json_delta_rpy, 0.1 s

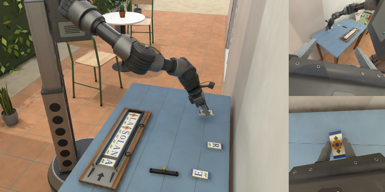R 645 -477 55, 50 -15 -85, -29 -96 1, 34. L 341 258 495, 16 -93 -33, -98 -11 -17, 110. Camera 102 -1443 798, 19 83 -53, 97 -23 0

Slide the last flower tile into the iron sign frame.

{"right": {"position": {"x": -19.7, "y": -10.1, "z": 4.4}, "rotation": {"roll": 0.0, "pitch": 0.0, "yaw": -0.5}, "grip": 0.18}}
